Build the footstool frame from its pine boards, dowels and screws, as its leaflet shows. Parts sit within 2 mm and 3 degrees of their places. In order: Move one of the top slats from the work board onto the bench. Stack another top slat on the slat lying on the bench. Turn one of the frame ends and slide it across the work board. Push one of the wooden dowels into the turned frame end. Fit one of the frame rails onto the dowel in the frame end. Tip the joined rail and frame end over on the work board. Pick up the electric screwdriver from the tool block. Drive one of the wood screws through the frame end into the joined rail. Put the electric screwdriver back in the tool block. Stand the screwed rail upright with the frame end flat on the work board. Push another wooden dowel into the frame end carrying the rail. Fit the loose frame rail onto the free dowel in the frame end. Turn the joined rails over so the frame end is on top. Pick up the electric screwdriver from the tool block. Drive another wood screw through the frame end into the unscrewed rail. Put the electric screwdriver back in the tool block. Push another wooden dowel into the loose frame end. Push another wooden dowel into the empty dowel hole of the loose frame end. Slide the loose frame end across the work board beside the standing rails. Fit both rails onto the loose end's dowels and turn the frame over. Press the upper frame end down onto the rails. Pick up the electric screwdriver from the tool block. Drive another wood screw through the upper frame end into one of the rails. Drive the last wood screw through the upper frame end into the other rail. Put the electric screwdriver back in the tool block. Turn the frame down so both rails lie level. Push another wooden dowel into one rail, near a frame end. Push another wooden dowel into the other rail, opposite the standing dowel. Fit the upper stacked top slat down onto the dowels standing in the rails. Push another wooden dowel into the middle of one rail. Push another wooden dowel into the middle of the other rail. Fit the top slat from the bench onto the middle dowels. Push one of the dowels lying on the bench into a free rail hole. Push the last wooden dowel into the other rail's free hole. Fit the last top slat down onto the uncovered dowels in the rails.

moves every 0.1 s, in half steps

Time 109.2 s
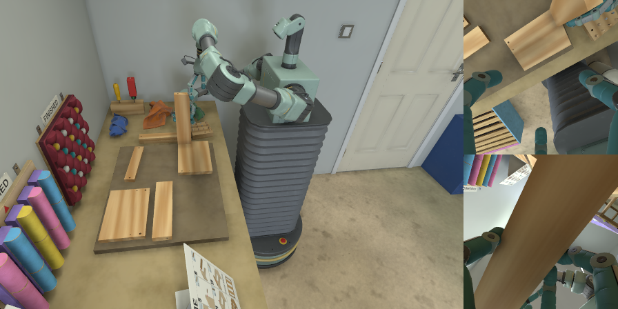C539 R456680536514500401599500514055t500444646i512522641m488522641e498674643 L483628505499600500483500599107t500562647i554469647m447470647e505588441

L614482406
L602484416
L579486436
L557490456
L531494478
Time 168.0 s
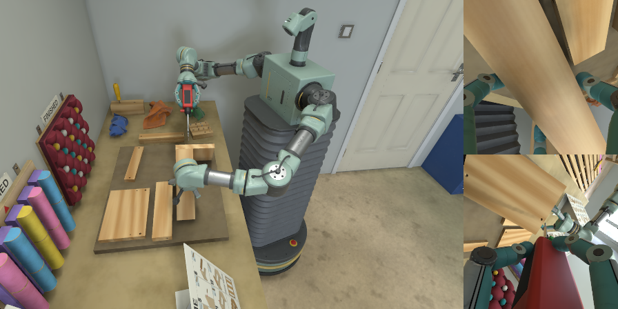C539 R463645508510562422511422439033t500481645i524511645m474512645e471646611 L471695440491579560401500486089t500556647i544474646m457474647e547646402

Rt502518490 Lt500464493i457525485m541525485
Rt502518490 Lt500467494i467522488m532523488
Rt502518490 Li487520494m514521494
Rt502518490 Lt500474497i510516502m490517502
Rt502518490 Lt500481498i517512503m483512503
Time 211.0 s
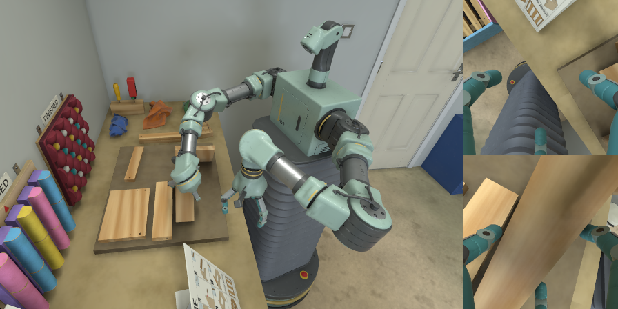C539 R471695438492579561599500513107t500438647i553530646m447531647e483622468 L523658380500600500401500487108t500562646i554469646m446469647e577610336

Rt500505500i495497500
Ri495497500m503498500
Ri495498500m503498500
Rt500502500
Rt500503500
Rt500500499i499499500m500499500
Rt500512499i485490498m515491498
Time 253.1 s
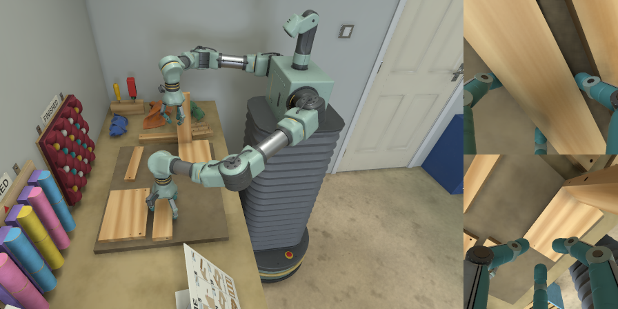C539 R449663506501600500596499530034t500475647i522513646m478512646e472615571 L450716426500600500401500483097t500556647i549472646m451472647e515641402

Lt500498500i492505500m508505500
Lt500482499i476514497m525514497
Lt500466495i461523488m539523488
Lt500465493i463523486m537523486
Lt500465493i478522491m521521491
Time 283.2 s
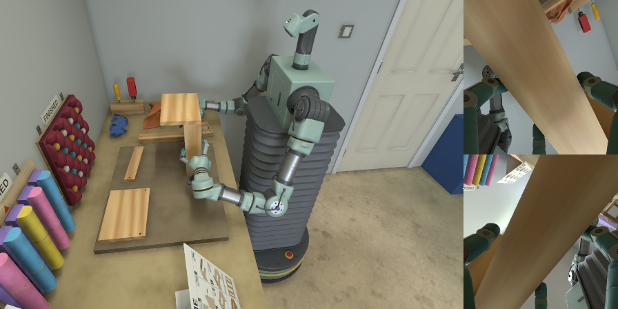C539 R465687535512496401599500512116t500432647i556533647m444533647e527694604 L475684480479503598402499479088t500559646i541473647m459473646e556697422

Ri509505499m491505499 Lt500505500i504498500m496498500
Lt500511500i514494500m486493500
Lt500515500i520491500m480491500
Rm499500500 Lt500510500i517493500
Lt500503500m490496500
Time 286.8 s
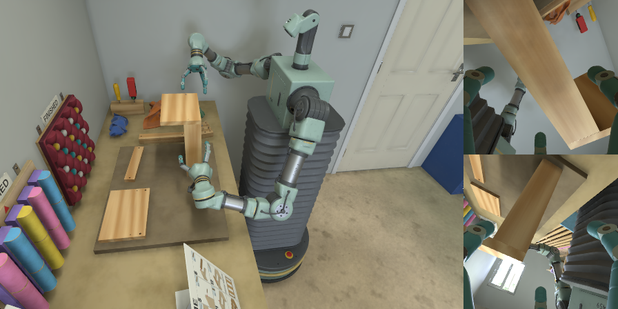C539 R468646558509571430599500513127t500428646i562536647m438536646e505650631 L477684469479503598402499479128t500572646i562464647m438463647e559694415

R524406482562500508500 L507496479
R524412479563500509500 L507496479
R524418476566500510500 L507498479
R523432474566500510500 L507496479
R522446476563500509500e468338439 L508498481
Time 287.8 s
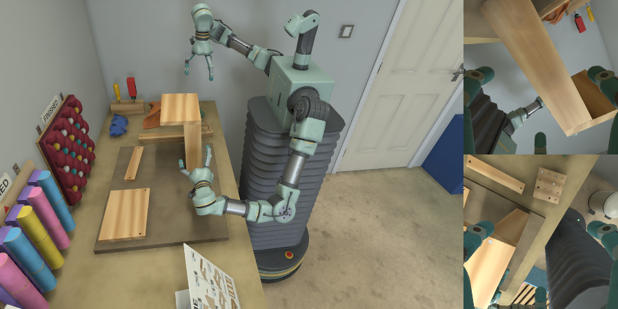C539 R475625553500600500599500512127t500428646i562536647m438536646e488596615 L479683461479503598402499479128t500572646i562464647m438463647e560692412

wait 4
L503498500
hold
L503498500
hold
hold
B500500502
B500500510
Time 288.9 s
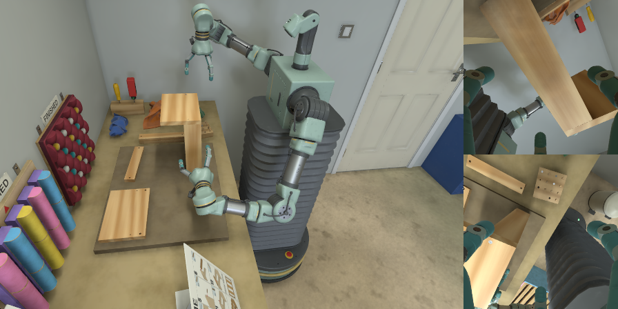C539 R474625553500600500599500512127t500428646i562536647m438536646e488596615 L479683461479503598402499479128t500572646i562464647m438463647e560692412

B499500523
L502498499 B498500538
L503498498 B497501552
B497501563
B497501572
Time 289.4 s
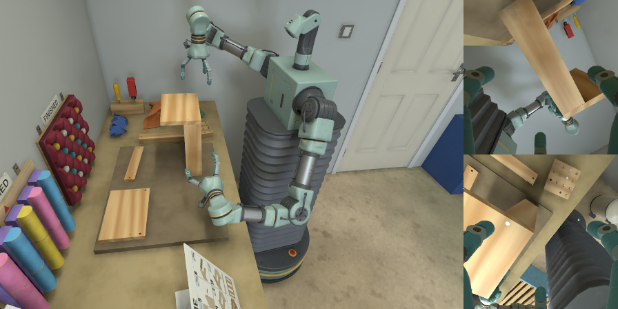C539 R471625538500600500597500526127t500428646i562536647m438536646e476596601 L488683448466504594406499466128t500572646i562464647m438463647e576692409

B497500578
B497501582
B497501582
B497501580
B497500574
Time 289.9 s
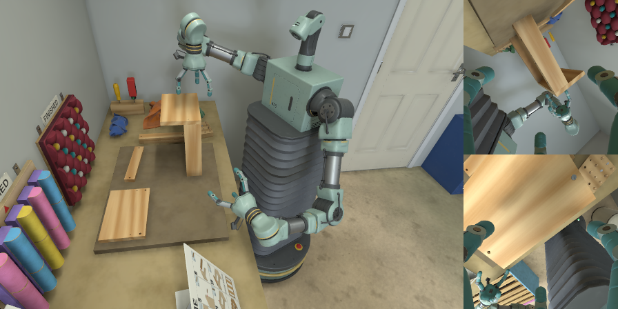C539 R471625506500600500586500551127t500428646i562536647m438536646e458596568 L512683424442503581419499442128t500572646i562464647m438463647e607692412

B497500567
B497501556
B498501545
B499501531
B499500516
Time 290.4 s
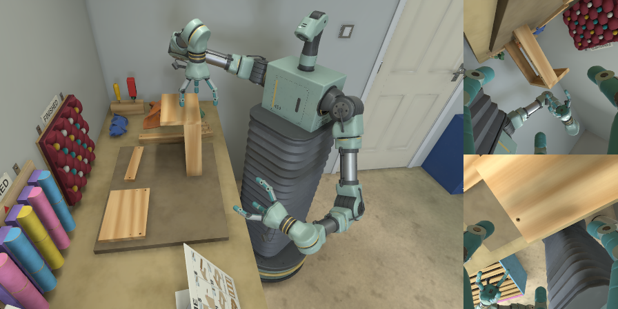C539 R477625486500600500575500566127t500428646i562536647m438536646e452596545 L532683413428503569431499428128t500572646i562464647m438463647e627692418

B498498509
B494492514
B489485529
B484477543
R501496512 B479470556
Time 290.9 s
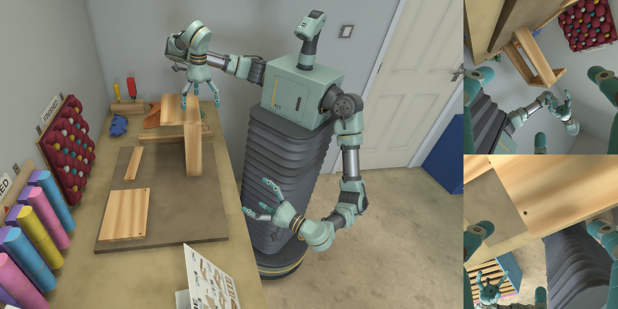C539 R478625483500600500570500572127t500428646i562536647m438536646e449596541 L539684415423503563437499423128t500572646i562464647m438463647e634692428

B476465566
B473461574
B472458579
B471456582
B472457581
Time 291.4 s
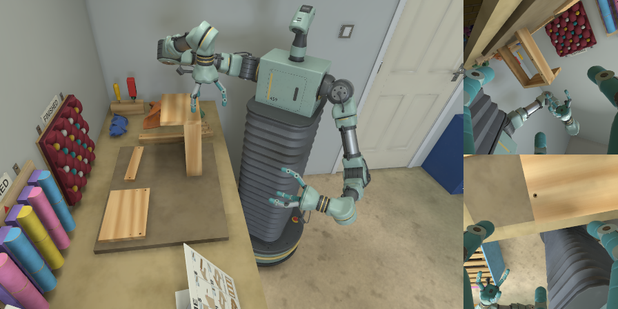C539 R484625481500600500549500587127t500428646i562536647m438536646e442596528 L560683430409503542458499409128t500572646i562464647m438463647e649692465

B473459577
B475463571
B478468562
B482474551
B487481537
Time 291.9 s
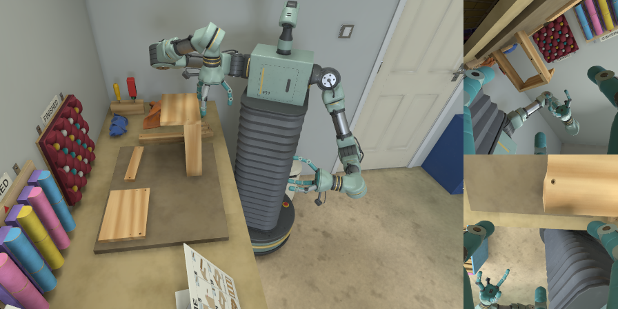C539 R490625479500600500528500596127t500428646i562536647m438536646e439596515 L576683447402504519481499402128t500572646i562464647m438463647e654692502

B492488523
hold
hold
hold
hold
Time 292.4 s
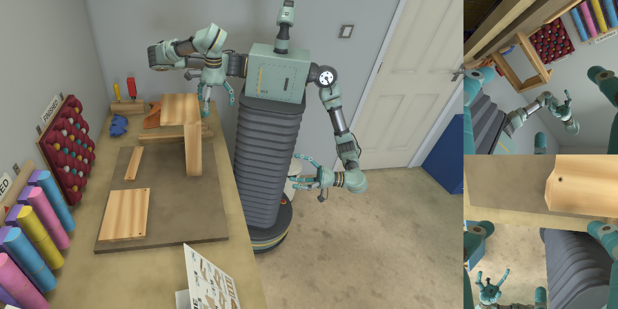C539 R491625478500600500524500597127t500428646i562536647m438536646e438596513 L578684449401503515485499401128t500572646i562464647m438463647e654692508

hold
hold
hold
hold
hold
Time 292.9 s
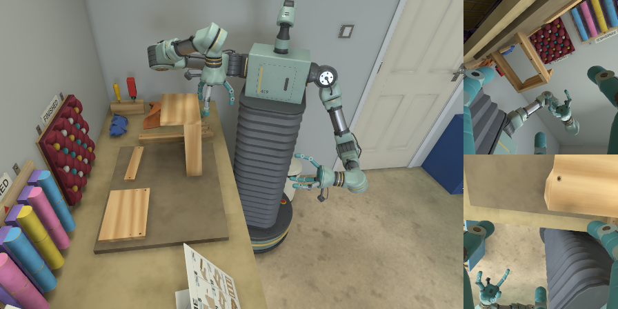C539 R491625478500600500524500597127t500428646i562536647m438536646e438596513 L578683450401503515484499401128t500572646i562464647m438463647e654692508

hold
hold
hold
R486494501497510500500t500506500i495497500m505497500
R466488499495522496500t500513500i490494500m511494500e480492530
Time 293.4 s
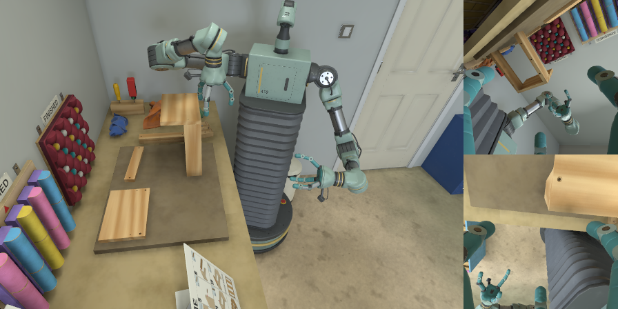C539 R490625478500600499526501596122t500431647i560535647m440535647e438596513 L578683450401503515484499401128t500572646i562464647m438463647e654692508

R438482495489540493500i490494500m511494500e464488558
R415476495485554491500t500508500i490494500m511494500e456490574
R396474500484566489500t500504500i489494500m511494500e453506580
R386474503485572487500t500503500i489494500m511494500
R382478508486574485500t500505500i491494500m504497500
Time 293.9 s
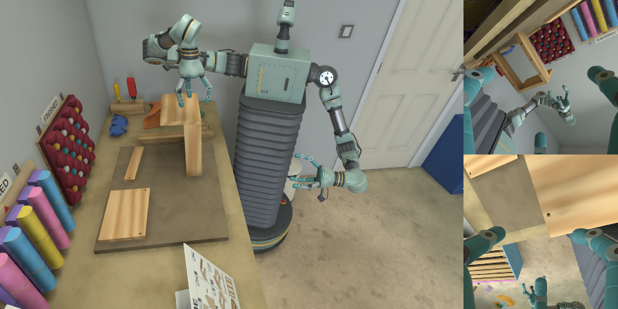C539 R470620477506599488566506575089t500443647i544526647m457525646e429596529 L578683450401503515484499401128t500572646i562464647m438463647e654692508

R380482512488574484500t500507500i496497500m504497500
R381488519491574485500t500509500i497498500m503498500
R383494525494574482500t500504500i499500500m501500500
R385502531495574481500t500506499i488493498m513493498
R387508534498574478500t500503500i499500500m502499500
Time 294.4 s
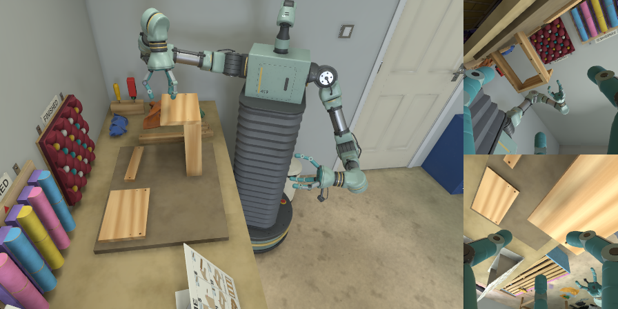C539 R446619480509597478594498533076t500451646i539522646m461523646e421602547 L578683450401503515484499401128t500572646i562464647m438463647e654692508

R387516537500572477500t500511499i488493498m512493498
R389522540502572476500t500501501i505503501m495502501
R390530547504572476500
R394534552506574475500
R396540558509574475500m497502500
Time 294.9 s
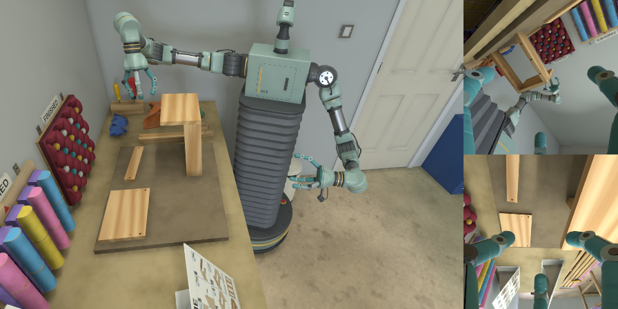C539 R419625490514595473593478472074t500455647i539522647m461522647e418609561 L578683450401504515484499401128t500572646i562464647m438463647e654692508

R398546561510574474500
R402552569512572473500
R405556574514572472500
R409558581515572473500
R411560584516574475500
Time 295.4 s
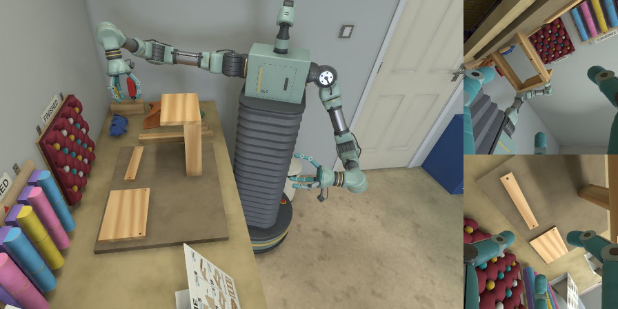C539 R397638506520594473558467425075t500454647i539523647m461522646e418614574 L578683450401504515484499401128t500572646i562464647m438463647e654692508

R416560591517572477500
R421560597517572479500
R426558603518570481500
R431558610519570482500
R437552615518568484500
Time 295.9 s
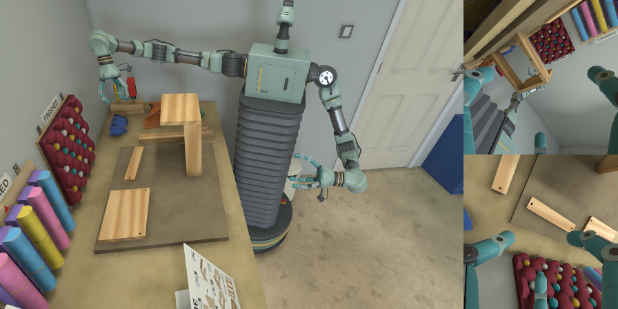C539 R379652527521594475504474404075t500454647i539523647m461522646e419616584 L578683450401504515484499401128t500572646i562464647m438463647e654692508

R441548617517566487500
R448542619517564489500
R454536620518562491500
R460528622518558494500e509506534
R464520624519556495500e509506528
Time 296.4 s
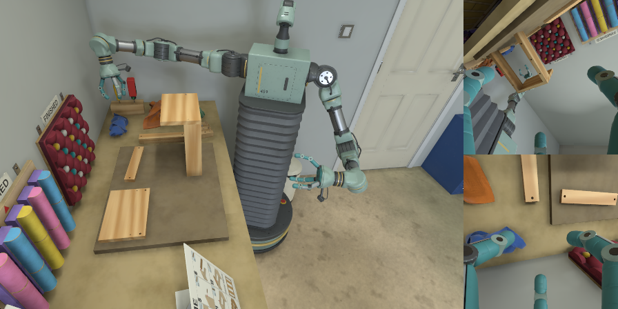C539 R368661554518596478457487411075t500454647i539523647m461522646e421616593 L578683450401504515484499401128t500572646i562464647m438463647e654692508

R468512626518554497500
R474506629517554499500
R478500638518554501500
R482494646520556502500
R487490652518556504500
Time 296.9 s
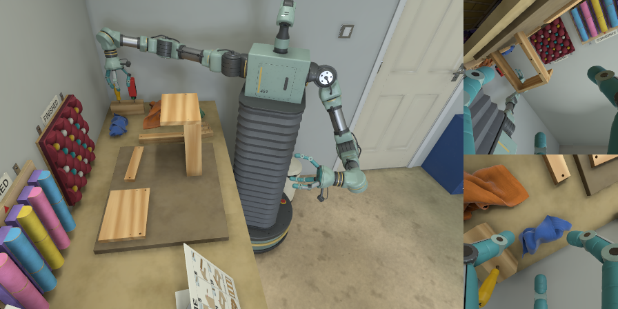C539 R362662584511598485423499436075t500454647i539523647m461523646e424615601 L578683450401504515484499401128t500572646i562464647m438463647e654692508

R491492651519554505500
R498498638518546507500
R502502623516540508500
R507506611515536506500
R508508602512532506500e519494531
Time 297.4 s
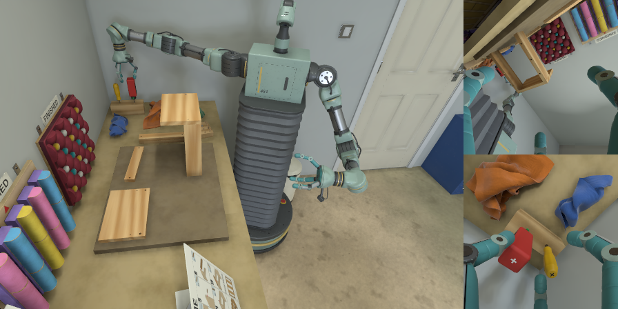C539 R361663610503600494407501462075t500454647i539523647m461523646e428613610 L578683450401504515484499401128t500572646i562464647m438463647e654692508

R509506587511526504500
R509502567509520505500
R507498538505512504500
hold
hold
